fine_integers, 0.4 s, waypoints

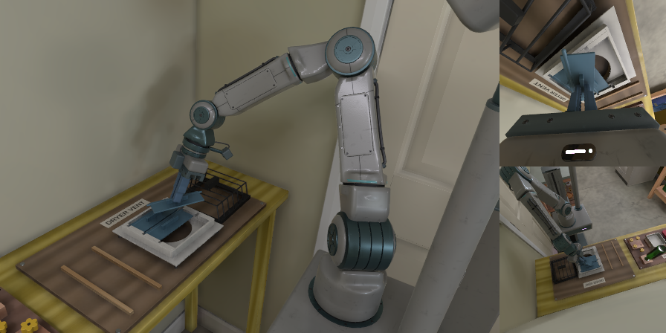R 518 16 99, 17 33 -93, -83 56 5, 6. Camera -6 673 646, 39 -79 -48, -87 -48 8
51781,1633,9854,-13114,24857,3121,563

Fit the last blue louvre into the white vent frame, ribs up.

47136,4857,9002,-19434,21171,4449,0
